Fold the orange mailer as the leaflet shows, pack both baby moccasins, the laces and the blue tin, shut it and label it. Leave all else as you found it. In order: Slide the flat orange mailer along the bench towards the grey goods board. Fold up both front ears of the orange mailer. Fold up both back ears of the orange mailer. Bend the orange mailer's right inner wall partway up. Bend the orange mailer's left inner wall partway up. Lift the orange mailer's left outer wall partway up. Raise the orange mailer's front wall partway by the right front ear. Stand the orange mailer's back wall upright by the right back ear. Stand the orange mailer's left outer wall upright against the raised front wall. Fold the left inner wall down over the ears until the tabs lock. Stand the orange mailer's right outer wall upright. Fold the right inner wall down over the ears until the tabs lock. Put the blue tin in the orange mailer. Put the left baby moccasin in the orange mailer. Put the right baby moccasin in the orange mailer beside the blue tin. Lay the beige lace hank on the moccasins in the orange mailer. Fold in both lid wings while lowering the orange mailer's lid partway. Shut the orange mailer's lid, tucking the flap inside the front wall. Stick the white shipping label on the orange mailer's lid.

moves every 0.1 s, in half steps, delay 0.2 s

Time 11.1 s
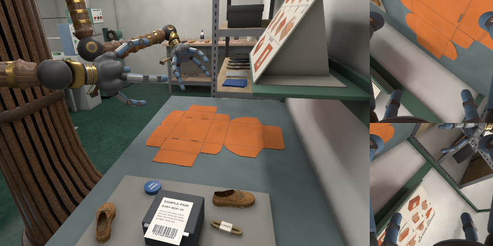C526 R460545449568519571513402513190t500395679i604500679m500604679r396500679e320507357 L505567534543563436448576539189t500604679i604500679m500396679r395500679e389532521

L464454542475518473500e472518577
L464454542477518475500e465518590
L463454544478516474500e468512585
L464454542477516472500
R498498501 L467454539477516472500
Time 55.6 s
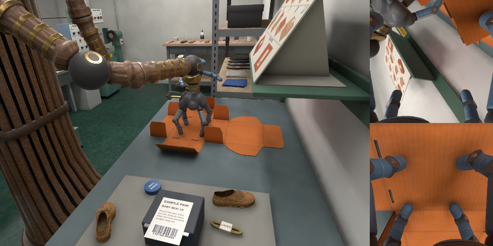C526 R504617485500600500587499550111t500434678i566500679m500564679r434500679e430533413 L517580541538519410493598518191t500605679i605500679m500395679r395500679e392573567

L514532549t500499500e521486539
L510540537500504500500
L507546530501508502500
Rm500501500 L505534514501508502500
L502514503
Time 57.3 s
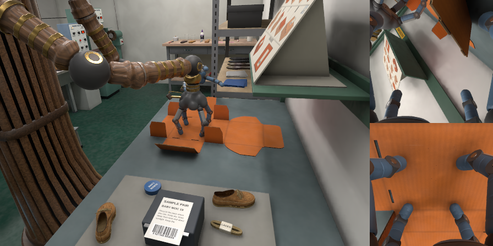C526 R504617485500600500587500550112t500434678i566500679m500566679r434500678e430533413 L521592556533519408494598518190t500604679i605500679m500395679r395500679e402567580

L485506439
L484504445
L490502463t500501500
Rr497506502 L495500479t500502500
L497500485t500502500
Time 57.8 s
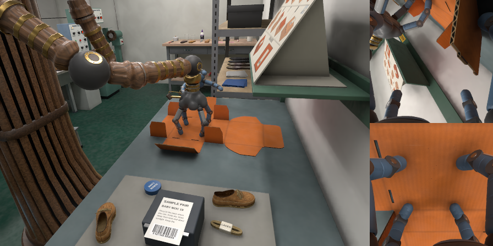C526 R504617485500600501587499550112t500434678i566500679m500566679r434500678e430533412 L518595545533519408494598518189t500603679i605500679m500395679r395500679e398571573

L496492488
Rr497507502 L497482490
L498470491
L497460490
Ri502507501 L495456484
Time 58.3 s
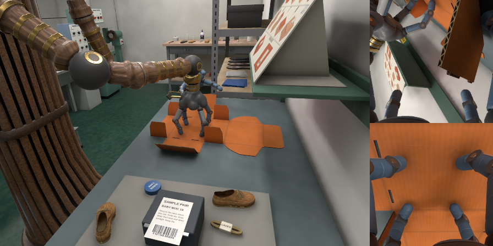C526 R504617485500600500587499550112t500434678i566500679m500565679r434500679e430533412 L517593542534520408494598519193t500607678i605500679m500395679r395500679e396572571

L495456476t500497501
L492458469t500496501
Rr496507502 L491462464t500495501
Rm500503500 L490466460
L488472457t500496501
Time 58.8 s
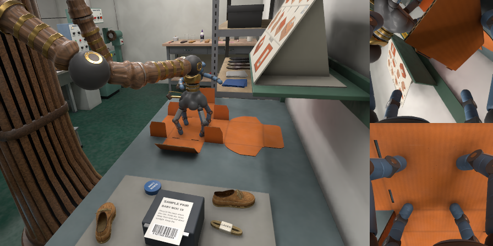C526 R504617485501600500587499550112t500434678i566500679m500566679r435500679e430533412 L516581536533520408494598518193t500607678i605500679m500395679r395500679e394573568

L486480451
L485484446t500497501
L485490446
Rr495507502 L488496449
L490500455
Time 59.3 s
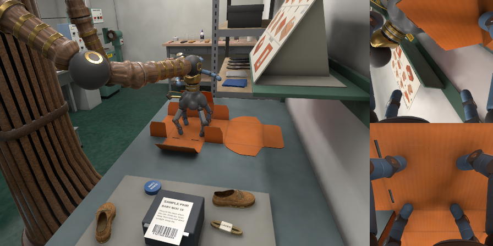C526 R504617485500600500587500550113t500434678i566500678m500566679r435500679e430533413 L512574524533519408494598518190t500604679i605500679m500395679r395500679e389575561

L494502475
Ri501506502 L505500516
L515500558
Rm500501500 L523510585e531488552
L525520591
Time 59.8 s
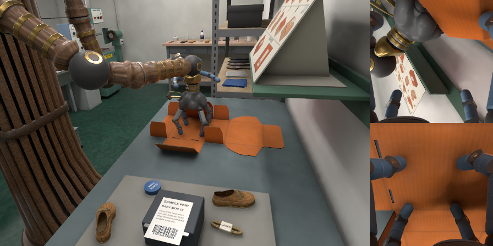C526 R504617485500600500587500550113t500434678i566500678m500567679r435500679e430533413 L510574517533519408494598518189t500604679i605500679m500395679r395500679e387576558

Rm500500501 L525520591t500501500
L521514579t500502500
Rr494506501 L513506545t500502500
L505500514t500502500
Lt500501500
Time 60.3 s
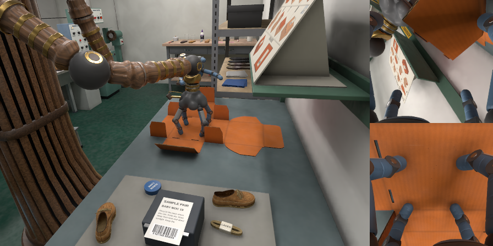C526 R504617485500600500587500550113t500434678i566500679m500567679r434500679e430533413 L517578541533518407494598517189t500603680i605500679m500395679r395500679e396572571

Rm501500500 L499500496500500500500
hold
R498524497t500502500i498504501m500497499r500503501 L497494500501500502500t500498500i498500500m500502500r501500500
R498502497t500508501i492501501m500491500r508501501 L494454502511498505500t500492500i492500500m500508500r507500500
R496474498t500512500i488500500m500488500r512500500 L490416503520498507500t500489500i489500500m500511500r511500500
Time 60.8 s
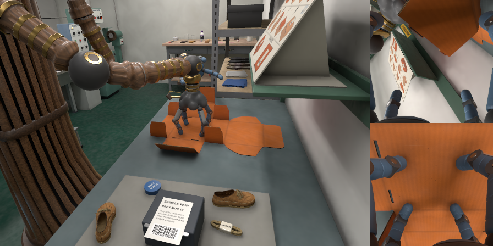C526 R504617485501600501587499550113t500434678i566500679m500567679r434500678e430533412 L517578543533518407494598517191t500605680i605500679m500395679r395500679e397571572

R496446498t500512500i488500500m500488500r512500500e511480487 L484414495527498513500t500491499i489500499m500511499r510500499
R495430496t500512500i487499500m500488500r513499500e515474484 L480432483531498515500t500494499i489500499m500511499r510500499
R490432497499500498500t500512500i487500500m500488500r512500500 L483454473532498514500t500496500i489500500m500511500r511500500
R486436495499500496500t500512500i487500500m500488500r512500500 L486474468532498514500t500495500i487500500m500512500r512500500
R475442493497500490500t500512500i487500500m500488500r513500500 L488490464531496515500t500493500i487500500m500513500r512500500
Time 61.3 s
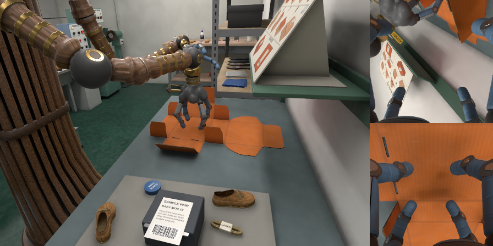C526 R504608485500600500587500550084t500449679i552500679m500552679r447500679e431530409 L515562542533539414484592536163t500592679i590500679m500410679r409500679e398570575

R463452490495500486500t500512500i487500500m500488500r513500500 L489496461531496515500t500492500i488500500m500512500r512500500e526486515
R453466487494500482500t500511500i487500499m500488500r513500500 L489500458532498514500t500491500i495500500m500505500r510500500
R451478487495500479500t500505500i493500499m500495500r506500499e476514461 L488506459533498515500t500491500i495500500m500505500r505500500
R448486486495500479500t500504500i495500500m500494500r506500500 L487512455532496516500t500491500m500504500r504500500
R448492486493500480500t500502499i496500498m500496498r504500498 L488516454533496515500t500491500
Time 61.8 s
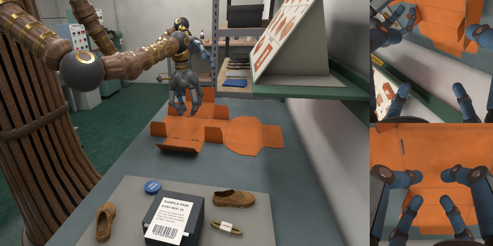C526 R497594483512599497586491550046t500468679i533500679m500534679r466500679e428531400 L512560533528568432471573561136t500582679i573500679m500427679r426500679e404568578

R448494486493500480500t500507497i490500496m500490496r510500496 L488524449532498514500t500496499i489500499m500511499r511500499
R449494488495500479500t500501499i498500499m500498499r502500499 L489532448532498514500t500499500i499500500m500501500r501500500
R448494486495500479500t500503499i495500498m500494498r506500498 L487540445533496515500t500499500
R448496486493500480500t500506497i492500496m500491496r509500496e479510478 L485546442533496515500e548478497
R449496488493500480500i490500496m500490496e483506480 L485556439532496516500e555466517
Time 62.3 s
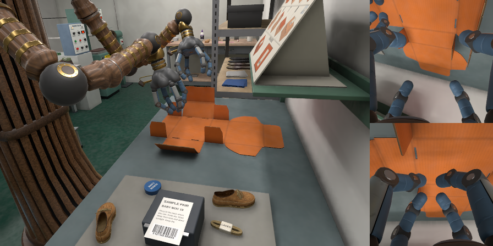C526 R484590479532594492583476551030t500475677i523500676m500525677r476500676e419537391 L509567521518589457460546579117t500572679i566500678m500435678r435500678e414564577

R449494488492500479500t500495502i507500503m500506503r494500503e483506483 L488562439531496515500t500499500e567452527
R449496488493500478500t500492504i511500505r490500505e483508483 L488568439531498515500e575444522
R449502488495502479500e484506485 L486576443529498513500e580440511
R456514488495502484500 L488586457522498509500e554458500
R467526492496500488500m500501501 L493594473512498506500e519490486
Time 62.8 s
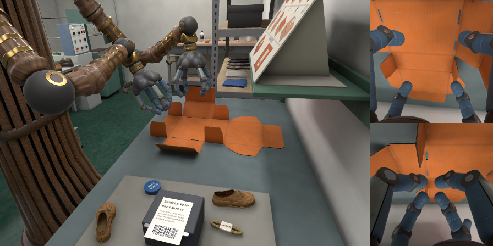C526 R470589476551585486576462553031t500474677i524500677m500524677r476500677e413539384 L505583506505599488452513587120t500570679i569500679m500431679r431500679e430554580

R479532495497500492500 L493600488505500504500
R490532497 L495598496
R496530498 L497582500
R497530500 L500562500
R497530500 L496546498
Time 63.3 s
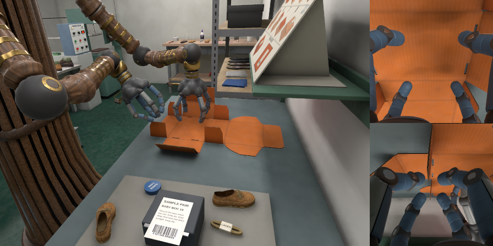C526 R463595474560578484572456553036t500472679i528500678m500528679r473500678e410541383 L503610500499600501451499587120t500570679i570500679m500431679r431500679e435551577

R497532500 L496536498
R500532500 L497536500m500498501r499499501
R503530500 L496536498i500500502
R503518500
R502506499
